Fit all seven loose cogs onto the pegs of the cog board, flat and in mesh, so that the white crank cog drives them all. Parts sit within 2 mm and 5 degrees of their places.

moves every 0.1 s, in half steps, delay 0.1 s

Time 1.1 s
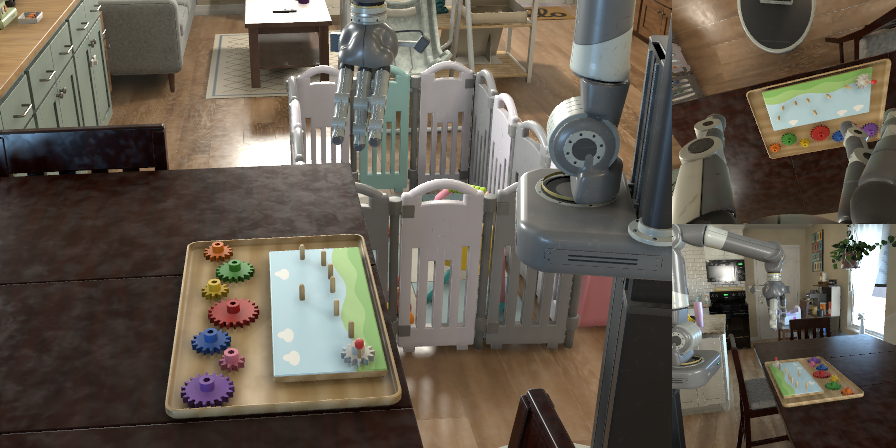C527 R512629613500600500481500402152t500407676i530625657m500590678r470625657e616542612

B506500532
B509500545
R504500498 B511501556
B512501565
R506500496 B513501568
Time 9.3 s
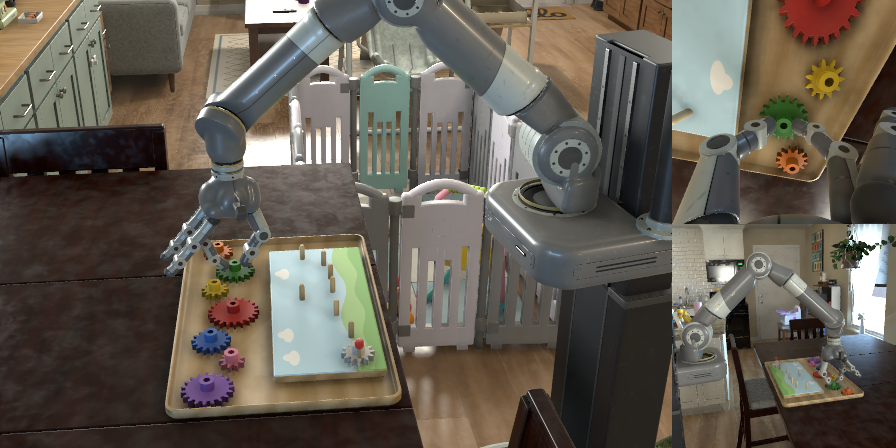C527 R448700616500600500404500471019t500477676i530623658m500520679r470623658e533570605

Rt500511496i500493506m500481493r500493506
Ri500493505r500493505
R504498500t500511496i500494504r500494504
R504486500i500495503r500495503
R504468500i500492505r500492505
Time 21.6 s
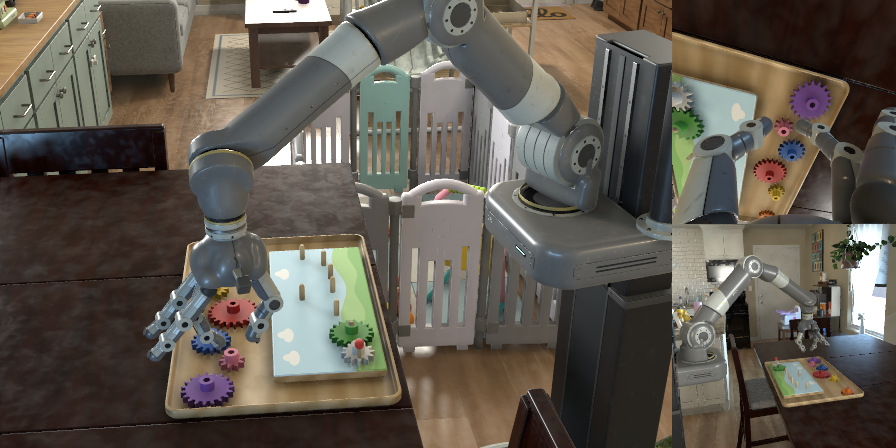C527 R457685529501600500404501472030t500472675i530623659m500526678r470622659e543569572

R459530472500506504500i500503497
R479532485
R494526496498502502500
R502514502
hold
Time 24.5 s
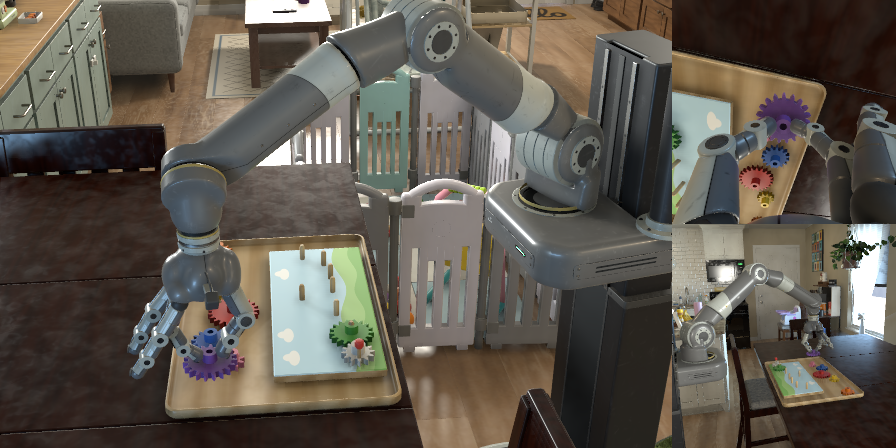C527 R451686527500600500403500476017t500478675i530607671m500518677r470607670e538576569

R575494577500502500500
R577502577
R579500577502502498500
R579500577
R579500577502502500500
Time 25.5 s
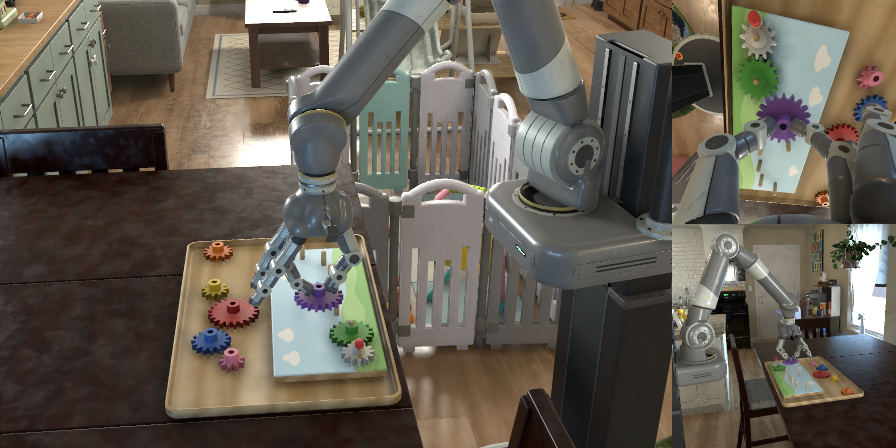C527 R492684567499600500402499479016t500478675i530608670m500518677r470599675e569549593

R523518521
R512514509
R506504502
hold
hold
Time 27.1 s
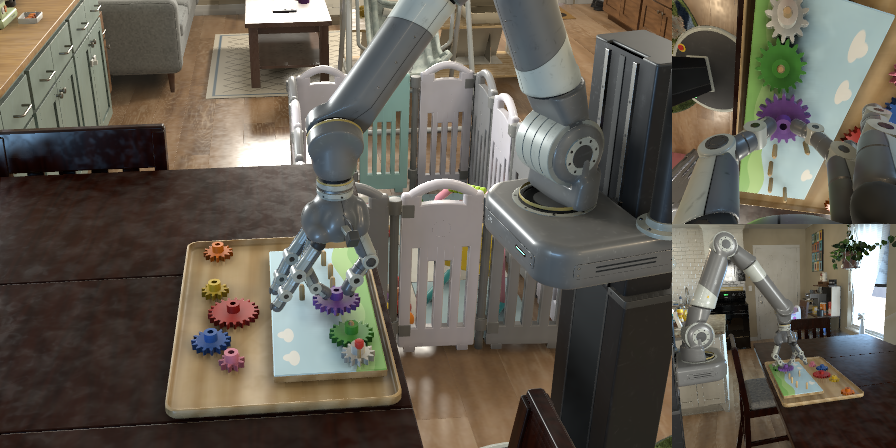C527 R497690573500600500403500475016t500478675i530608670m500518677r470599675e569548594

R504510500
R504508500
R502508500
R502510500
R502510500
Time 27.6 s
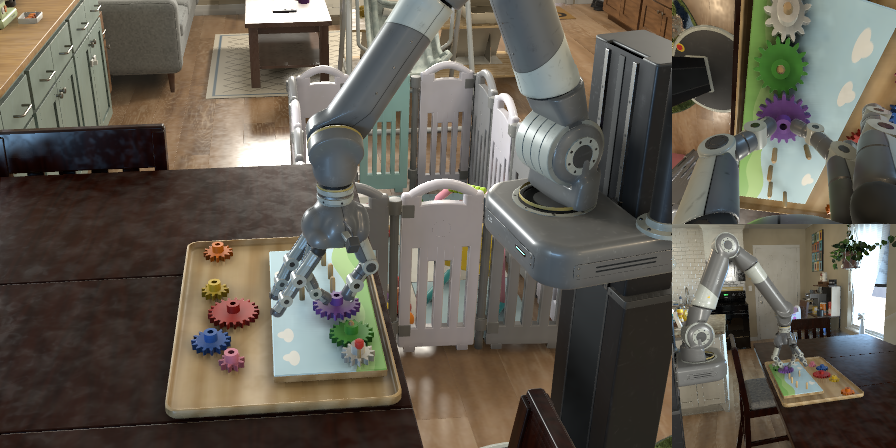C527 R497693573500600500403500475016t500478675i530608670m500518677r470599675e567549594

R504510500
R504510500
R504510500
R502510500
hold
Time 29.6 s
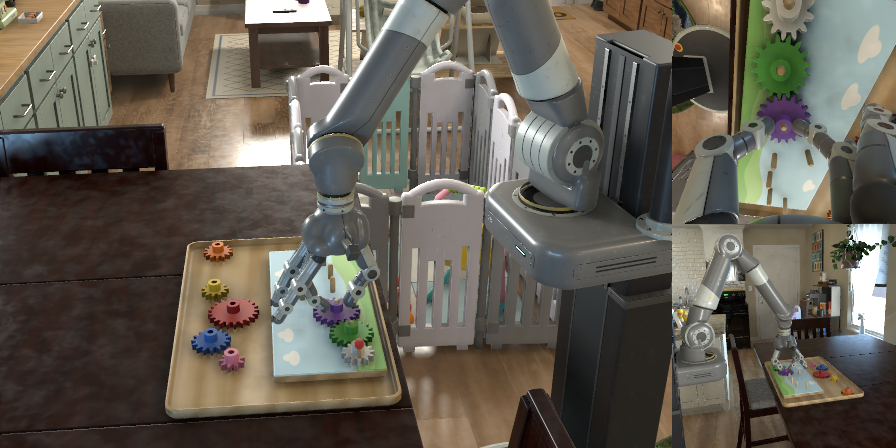C527 R497696573500600500403500475024t500474675i530608670m500522677r470599675e565550593

R502498500
R502484500
R500468502i500507495m500502500r500510494
R486456503i500509494r500518489
R464452504500502500500t500500501i500508494m500502501r500518487
R434470509500504498500t500499501i500506495r500512491
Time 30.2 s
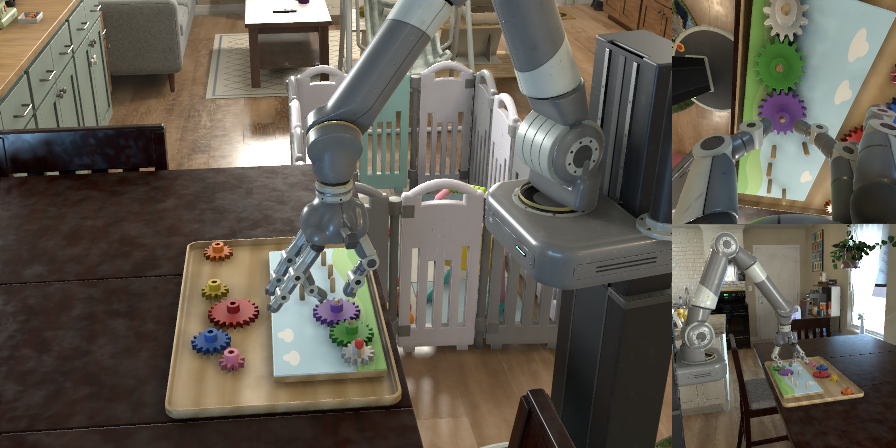C527 R496689573499600499403499475028t500473675i530613667m500524677r470608670e569548594

R411488512500504498500i500505496m500501500r500509492
R401500514500504500500i500505496r500507495
R399502514500504502500i500505496
R401502514500504502500i500505495
R405506512500504502500i500505496
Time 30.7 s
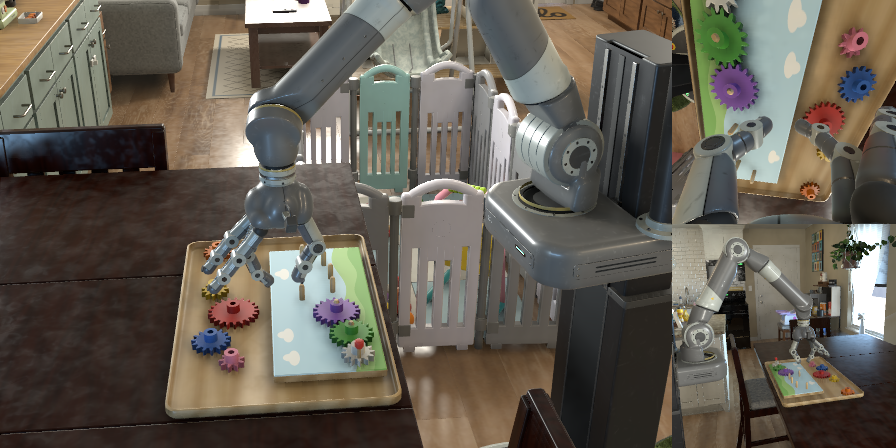C527 R471685576500600499402500478030t500472676i530620661m500525678r470624658e555555593

R421520511500504502500i500505496
R446530510
R472532505500502502500i500503497
R490528502r500500499
R500516500
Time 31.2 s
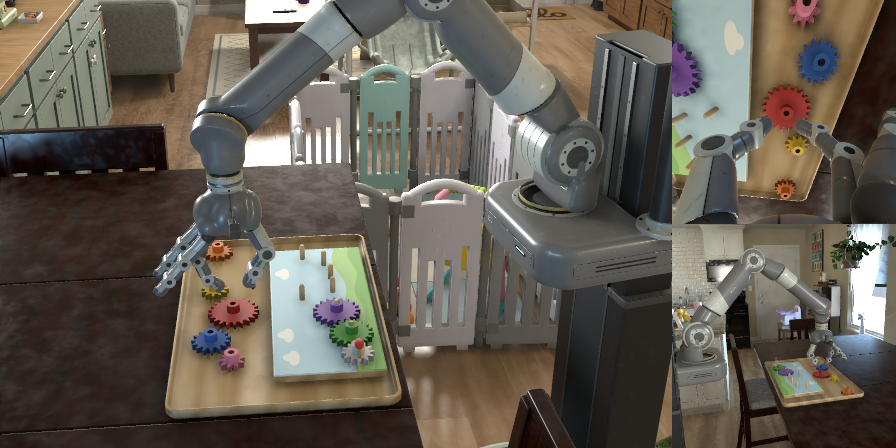C527 R452690579501600500402501481030t500472676i530625657m500525678r470624657e540565592

Rr500501499
hold
hold
hold
R502518498
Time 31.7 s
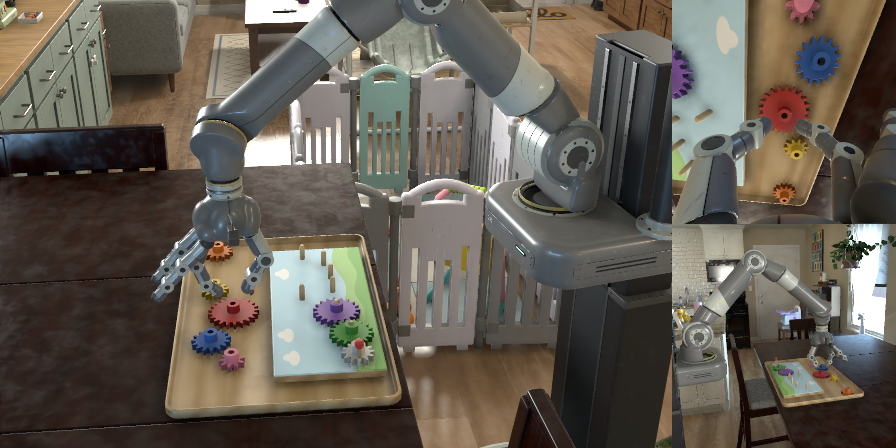C527 R452692579500600500402500481030t500472676i530625657m500525678r470625656e539566591

R502532498
R502534500
R504526500t500504500m500497500
R506516500t500508500m500493500
R502508500t500504499i500498502m500495499r500498502
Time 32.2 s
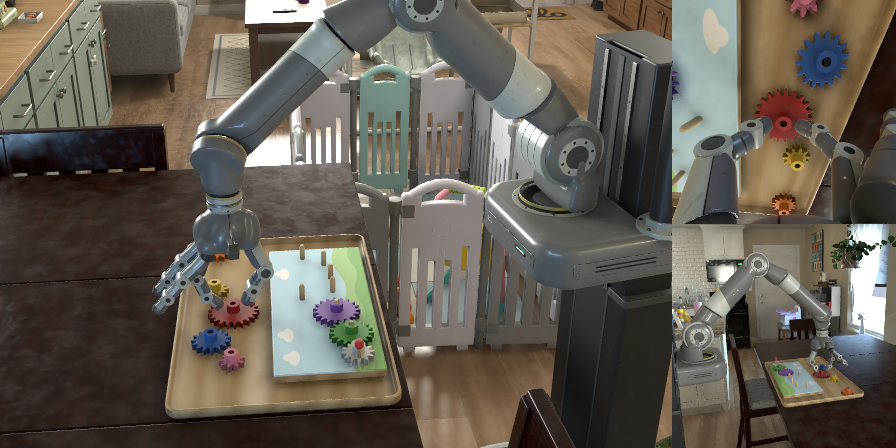C527 R452699579500600500402500482029t500473676i530625657m500525678r470625657e536569591

Rt500503500i500500501m500498500r500500501
Rm500498500
Rt500506498i500498502m500492497r500497503
Rt500510497i500494505m500485495r500493506
Rt500512496i500491508m500483494r500491508
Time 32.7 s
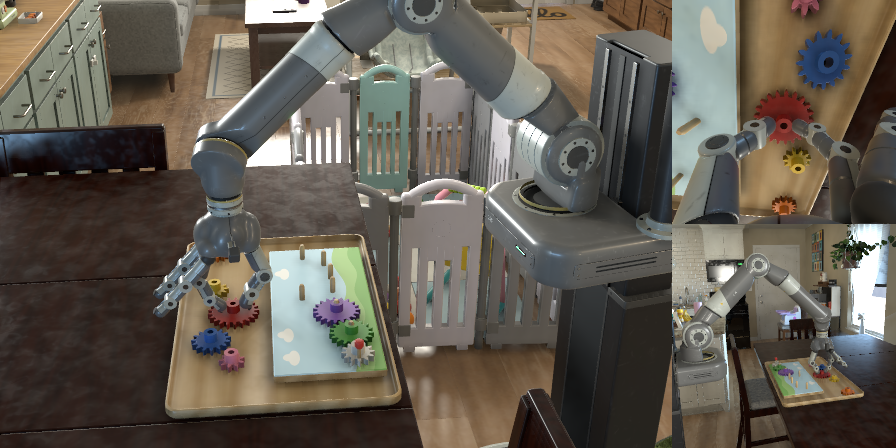C527 R452700579500600500402500482020t500477676i530623658m500520678r470624658e535569591

Ri500492507r500491507
R504500500i500492506r500491506
R504488500i500493505r500494504
R504470500
R504448502
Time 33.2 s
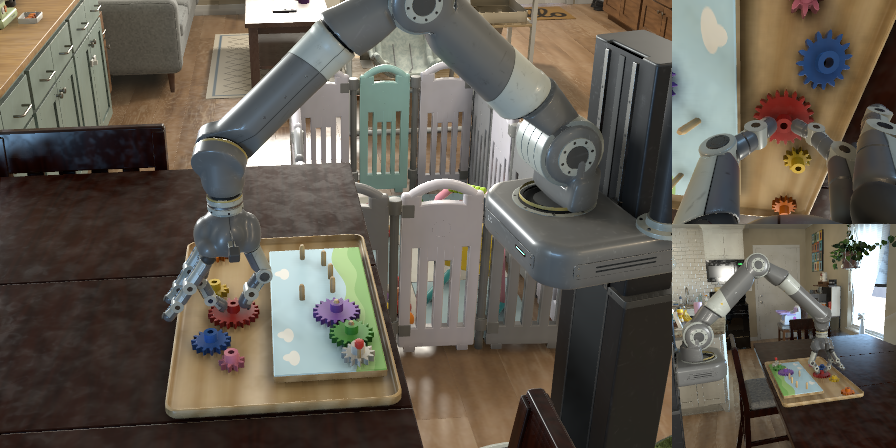C527 R452699579500600500402500482017t500478675i530609670m500519677r470606671e536569591

R512436503i500501499r500503498
R540440508502498500500
R569454515502496500500
R589474520
R595492522500498500500
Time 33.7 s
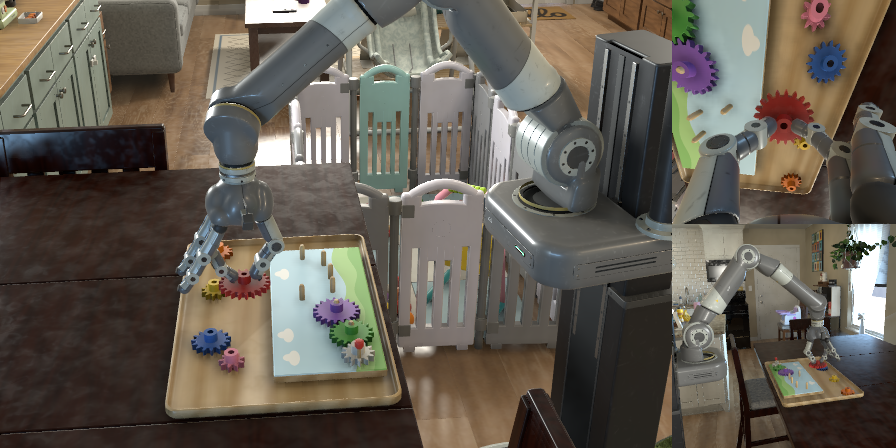C527 R460684581500600500402500480017t500478675i530603673m500519677r470604673e548559593

R587504520500496498500
R573508517
R552514512500498498500
R532518507
R516514503
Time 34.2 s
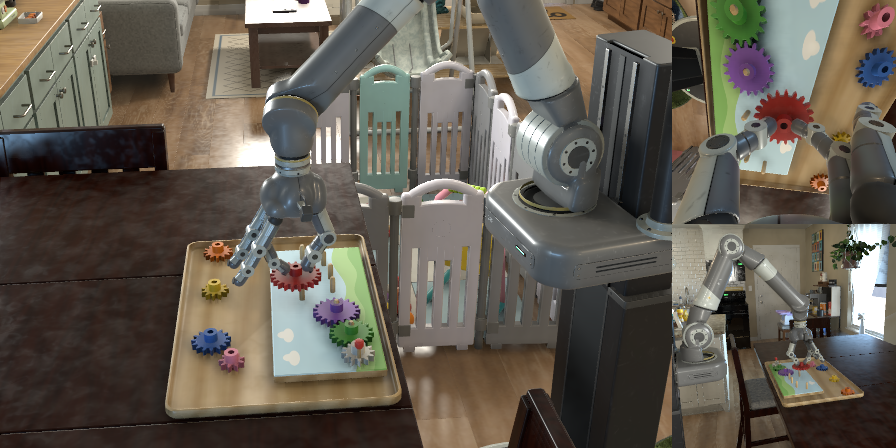C527 R480685585499600500403499477017t500478675i530603674m500519677r470604673e562551597

hold
hold
hold
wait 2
R502504502
R502506502
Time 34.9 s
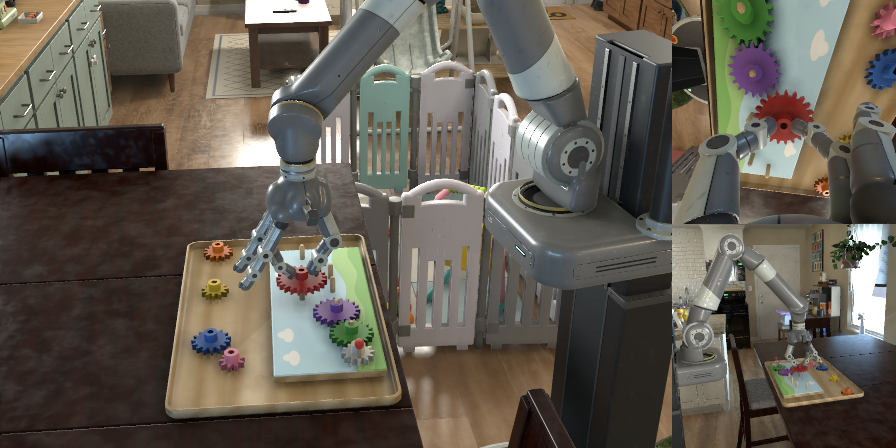C527 R482687585500600500403500477017t500478675i530603674m500519677r470604673e562551597

R504508502
R504510500
R504510500
R502510500
R502510500
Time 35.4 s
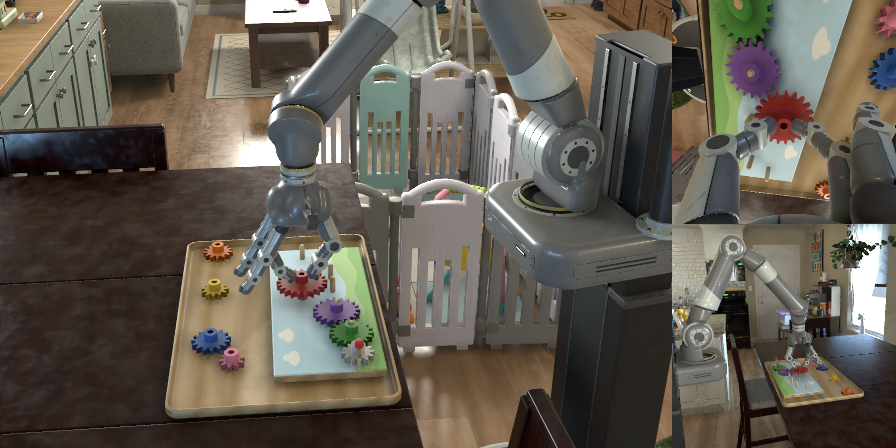C527 R482689586500600500403500477017t500478675i530603674m500519677r470604673e560552597

R504508500
R504508500
R504510500
R504512500
R504510500
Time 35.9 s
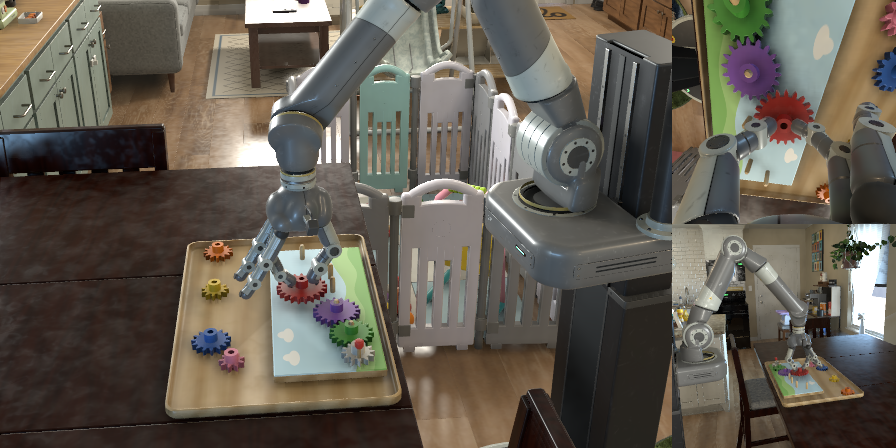C527 R482692586500600500403500477017t500478675i530603674m500519677r470604673e558552596

R502510500
R502510500
R504510500
R504508500
R504508500
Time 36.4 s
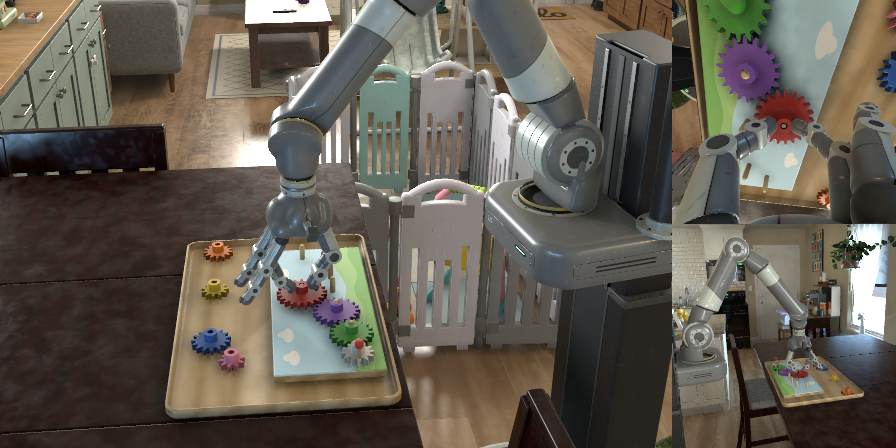C527 R482694586500600500403500478017t500478675i530603674m500519677r470604673e557553596

R502508500
hold
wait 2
Rt500505498i500503498m500492497r500502499
R504500500t500499500i500501500m500499500r500501500
Rt500498500m500501500
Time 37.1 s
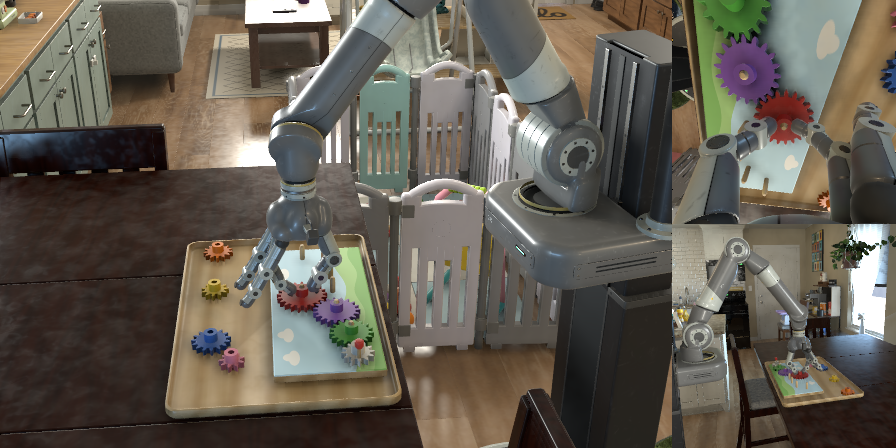C527 R482696586500600500403500477018t500478675i530603674m500519677r470605672e556554596

Rt500497500m500503500
Rt500497500i500500501m500504500
Rt500497500i500500501r500502499
Ri500501500r500503498
Ri500502499
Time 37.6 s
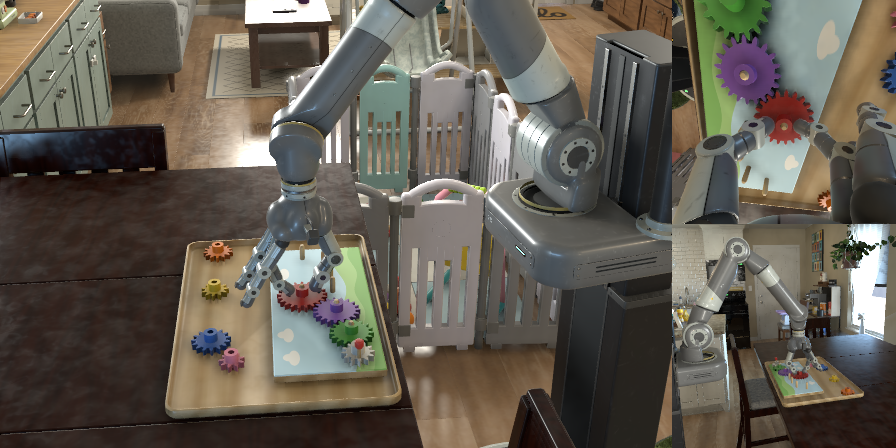C527 R482696586500600500403500477026t500474676i530603673m500524678r470604673e556554596

R502498500i500502499
R502486500
R502470498i500509494r500508495
R496456490t500499500i500508495m500501500r500511492
R487452475i500513491r500513490
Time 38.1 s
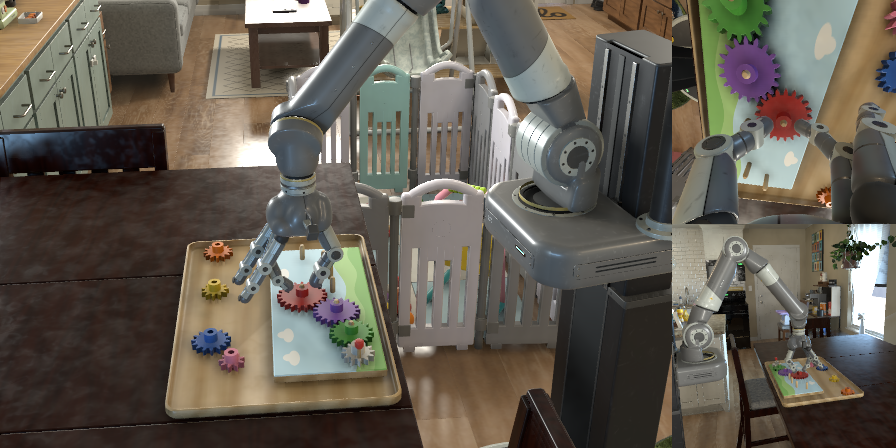C527 R482692585500600500403500477028t500473676i530606672m500524678r470609670e558553596

R472468451i500507495r500509492
R461484430500502500500i500507495r500508493
R455496420i500505495
R455500418500502500500i500505495
R457502420i500505496r500505496
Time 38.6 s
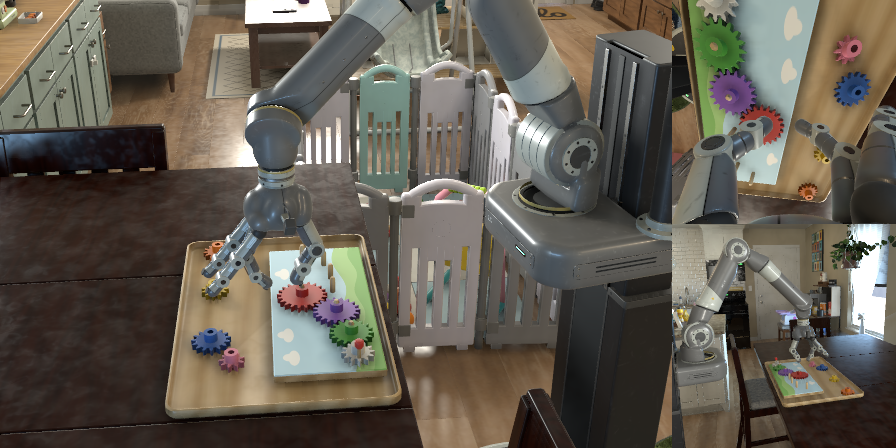C527 R472684571500600500402500478029t500472676i530618663m500525678r470620661e556555591

R455502420500502502500i500509492
R455504420500502502500
R459508424500502502500i500505496r500501499
R467518439i500503497
R476528457498502502500i500501499
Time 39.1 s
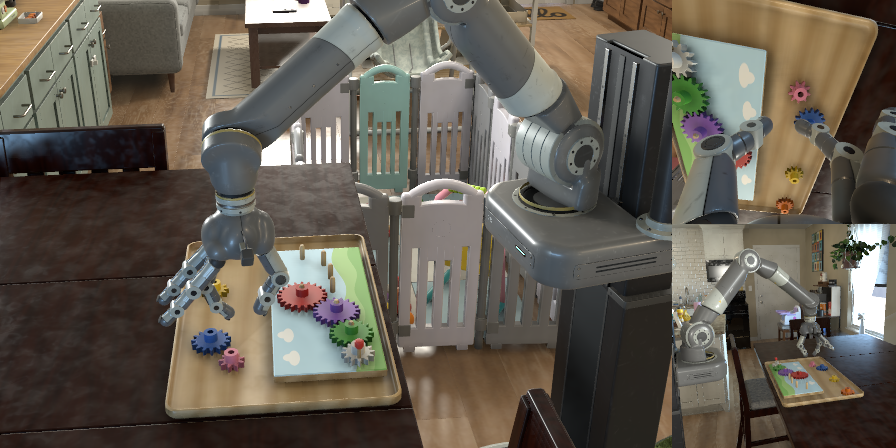C527 R459685549501600501402501481029t500472676i530623658m500525678r470625657e545565580

R489530476
R496526492
R502514498
hold
hold
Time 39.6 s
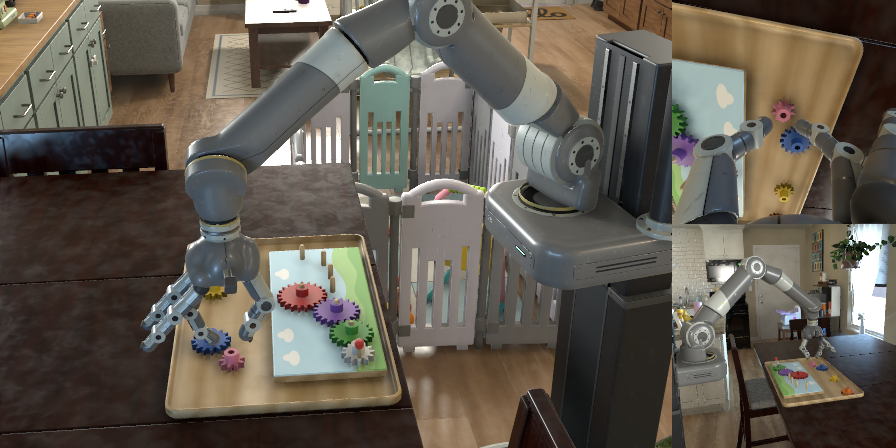C527 R455692542500600500402500481029t500472676i530625657m500525678r470625657e540571576

R504500502500500500500
hold
hold
hold
R504518500
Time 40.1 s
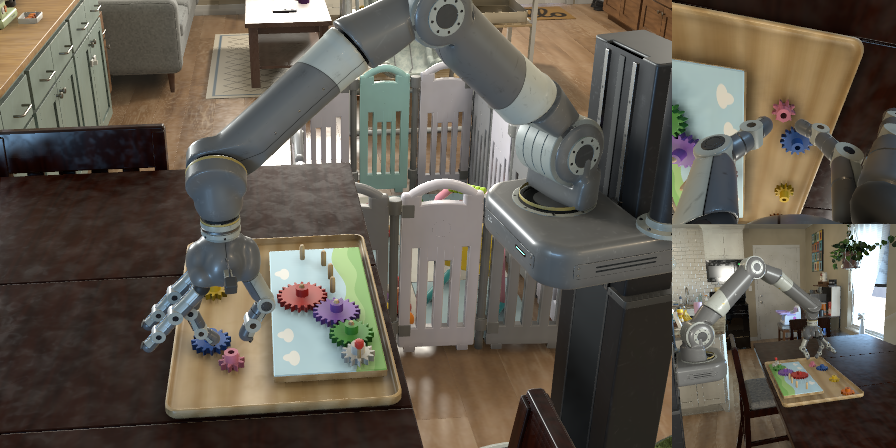C527 R455692542500600500402500481029t500472676i530625657m500525678r470625657e540571576

R504534500
R504536500
R502528500t500504500m500496500
R504516502t500507500m500493500
R504506502t500503499i500499501m500495498r500499501
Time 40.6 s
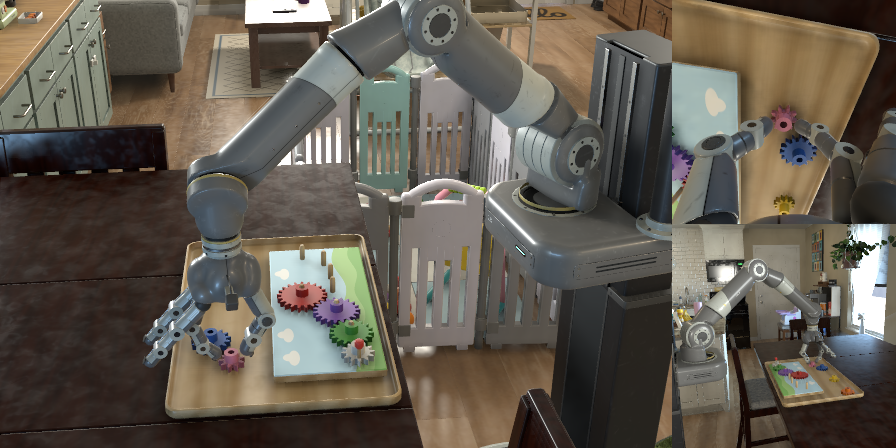C527 R455699542500600500402500481026t500474676i530625657m500523678r470625657e537573575

R504502500t500502500i500500499m500498500r500500499
Rm500499500r500500499
Rt500505499i500498502m500492498r500497502
Rt500509497i500495504m500486495r500495504
Rt500511496i500493506m500484494r500494505
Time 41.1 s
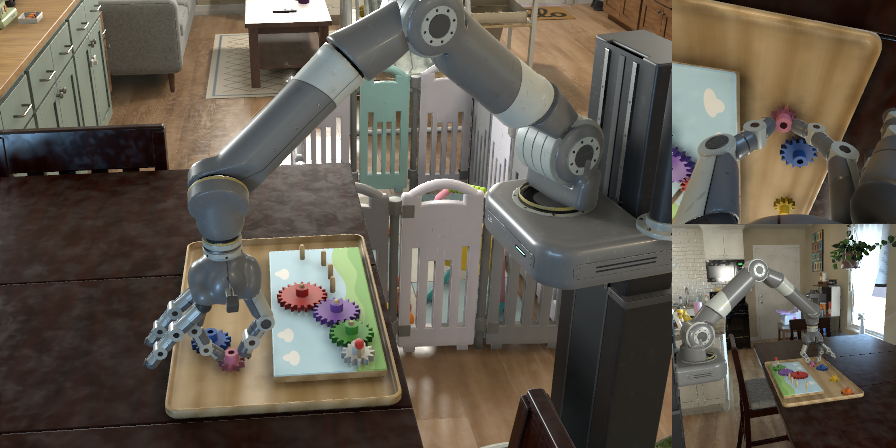C527 R455700542500600500402500481018t500477675i530624658m500519677r470623658e537574575

Ri500492506r500492506
R502498500i500492506m500485494r500492506
R502486500i500492506r500492505
R504470502i500492505r500492505
R506450502t500510497i500492505r500492505
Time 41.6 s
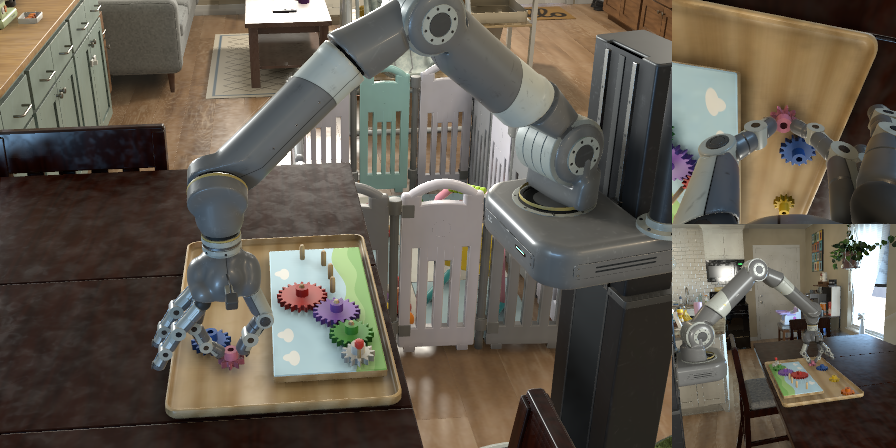C527 R455698542500600500402500481016t500479675i530611667m500518677r470611667e537573575

R510438508i500492505r500494504
R525442529i500492505r500494504
R544454554502498500500i500491504r500494504
R557474570502496500500i500494503r500493504
R563492577i500495502r500493504
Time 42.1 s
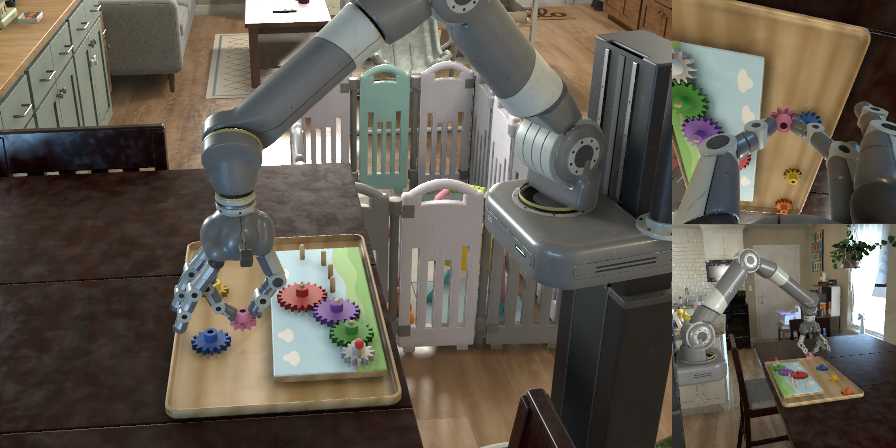C527 R461683550499600500402499480016t500479675i530598675m500518677r470601673e546563581

R565502579500498498500
R565502579500496498500
R565500579
R565500579502498498500
R565500579502496498500
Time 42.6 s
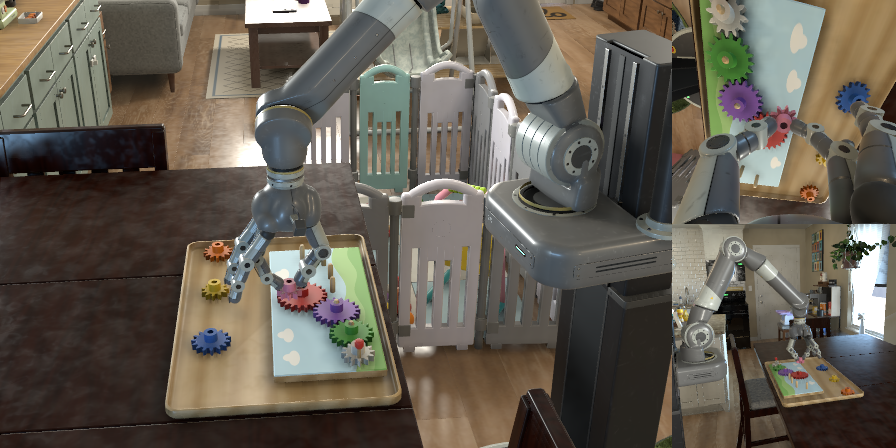C527 R479683572500600500403499478016t500479675i530595676m500518677r470595676e560552592

R565500577
R557504568500498500500
R546508556
R532514539502498498500
R519518523
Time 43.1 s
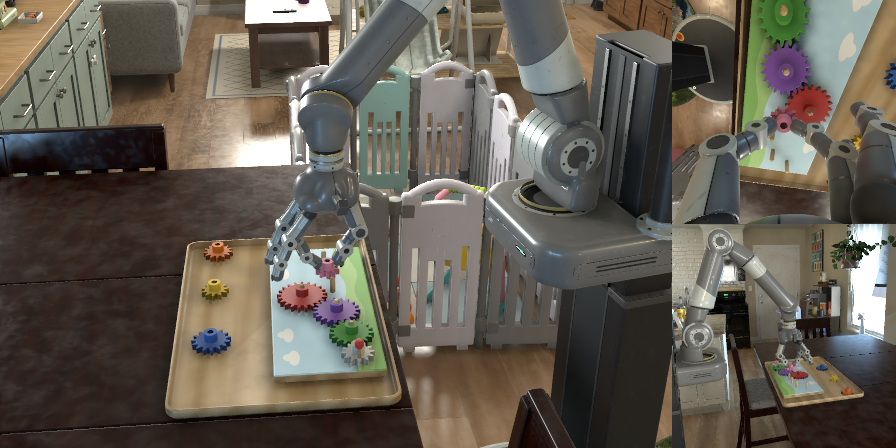C527 R494684590499600500403499475016t500479675i530595676m500518677r470595676e572547601

R510512508
R506504502
hold
hold
hold
R502502500500502500500
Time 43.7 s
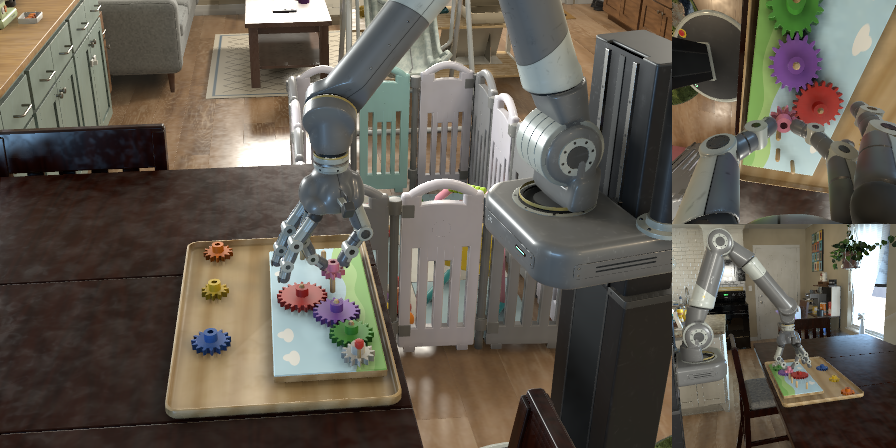C527 R496686592500600500403500474016t500479675i530595676m500518677r470595676e572547601

R504504502500512500500
R502506502500522500500
R502508500500516500500
R504508500
R504508500
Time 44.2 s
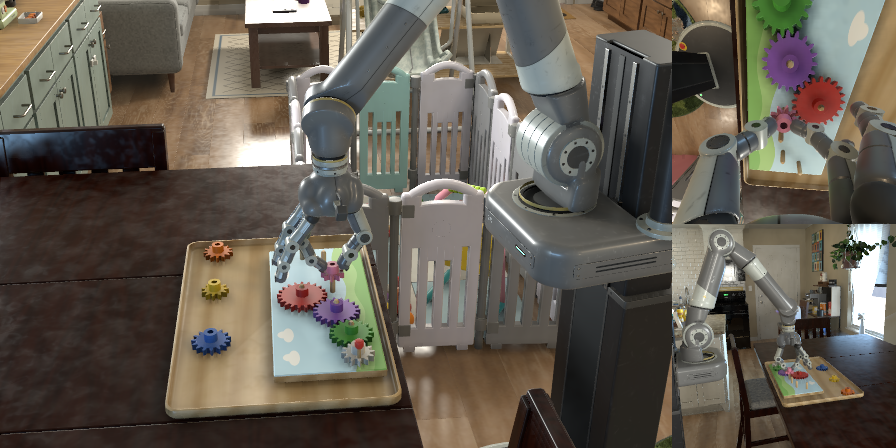C527 R496688592501600500401501485016t500479675i530595676m500518677r470595676e571547600

R504510500500500502500
R502510500
R502510500
R504510502
R504510502
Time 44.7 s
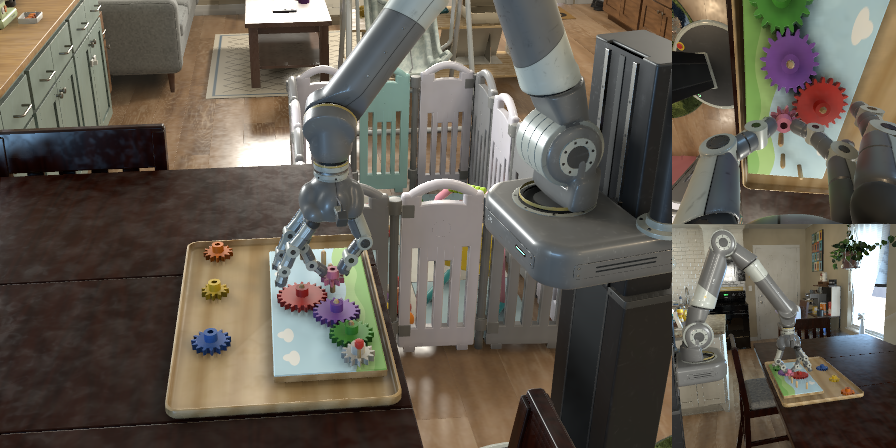C527 R496690592500600500401500486016t500479675i530595676m500518677r470595676e569548600

R502510500
R502510500
R504510500
R504510500
R504510500
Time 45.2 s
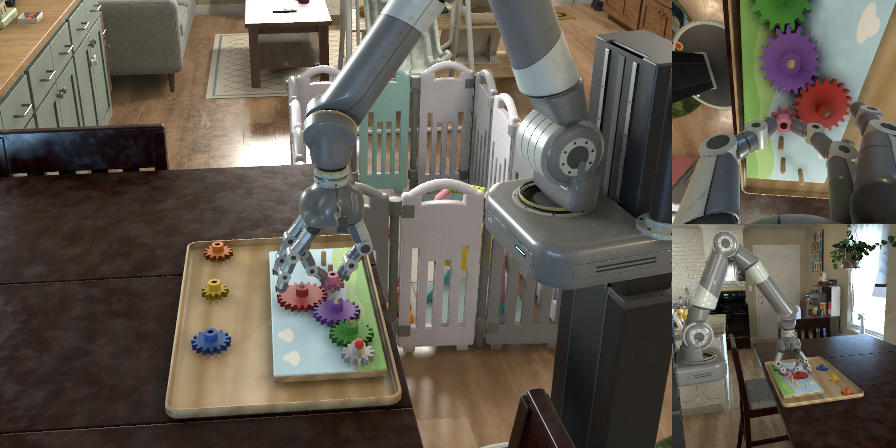C527 R496693592500600500401500486016t500479675i530595676m500518677r470595676e567548600

R504510500
R502510500
R502510500
R504506500
R504502500
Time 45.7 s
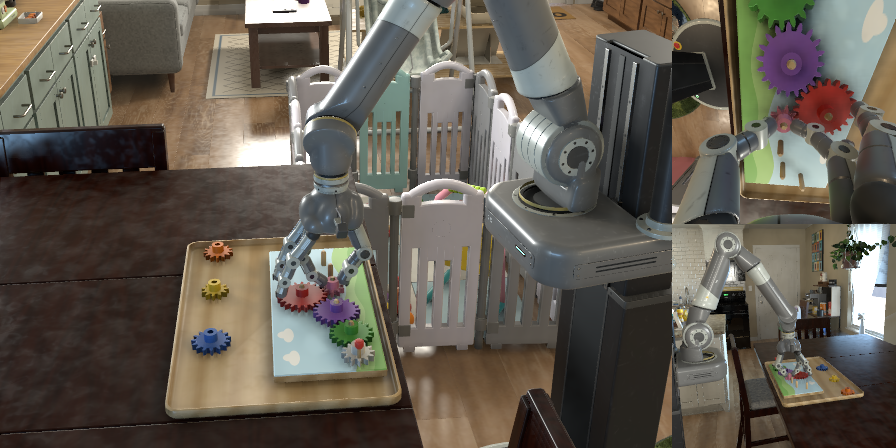C527 R496696592500600500401500486016t500479675i530595676m500518677r470595676e565549599

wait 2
Rt500505498m500492497
R504500500t500501500m500499500
Rt500498500m500501500
R502500500t500497500m500502500
Rt500496500m500503500
hold
Rt500497500i500507497m500503500r500507497
Ri500518490m500503500r500517491
